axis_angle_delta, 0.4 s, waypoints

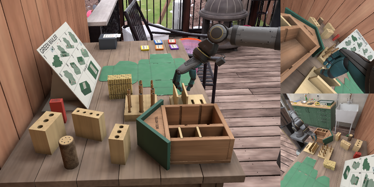R 537 -160 966, 0 0 -100, 100 4 0, 14, tips 12 26 105, 17 53 105, 3 53 105. Base. Camera 665 647 1400, 3 -87 -49, -100 -2 -3

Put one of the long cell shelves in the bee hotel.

position: -1.2 -6.3 -1.9; rotation: -0.02 -0.03 -1.00 0.5; gripper: 1.4; thumb: 0.0 0.0 0.0; index: 0.0 0.0 0.0; middle: 0.0 0.0 0.0
